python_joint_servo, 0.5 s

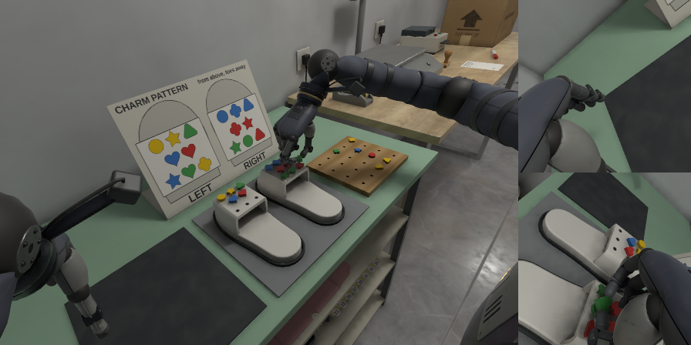R joints 81 40 -66 88 108 -79 -43, 542 -121 110, 0 2 -100, 2 100 2, 9, tips 18 30 106, 18 63 108, 7 45 65, -10 42 58, -22 40 53. L joints 95 80 -72 119 79 -81 40, 482 356 175, 0 0 -100, -100 -2 0, 96, tips 15 12 123, 21 -103 125, 4 -106 126, -13 -107 121, -28 -104 102. Torso joints 597. Camera 158 303 491, 64 -50 -58, -67 -74 -10
right.servo_j([1.409, 0.704, -1.155, 1.535, 1.885, -1.381, -0.743])
right.gripper.move(0.009)
right.move_thumb(0.018, 0.030, 0.106)
right.move_index(0.018, 0.063, 0.108)
right.move_middle(0.007, 0.045, 0.065)
right.move_ring(-0.010, 0.042, 0.058)
right.move_little(-0.022, 0.040, 0.053)
left.servo_j([1.665, 1.393, -1.258, 2.072, 1.370, -1.420, 0.694])
left.gripper.move(0.096)
left.move_thumb(0.015, 0.012, 0.123)
left.move_index(0.021, -0.103, 0.125)
left.move_middle(0.004, -0.106, 0.126)
left.move_ring(-0.013, -0.107, 0.121)
left.move_little(-0.028, -0.104, 0.102)
torso.move(0.597)

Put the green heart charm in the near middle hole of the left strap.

right.servo_j([1.449, 0.434, -1.214, 1.435, 1.790, -1.293, -0.598])
right.gripper.move(0.005)
right.move_thumb(0.017, 0.031, 0.105)
right.move_index(0.019, 0.059, 0.106)
right.move_ring(-0.010, 0.041, 0.059)
right.move_little(-0.021, 0.040, 0.054)
left.servo_j([1.665, 1.393, -1.258, 2.072, 1.371, -1.420, 0.694])
left.move_index(0.021, -0.105, 0.125)
left.move_middle(0.004, -0.107, 0.126)
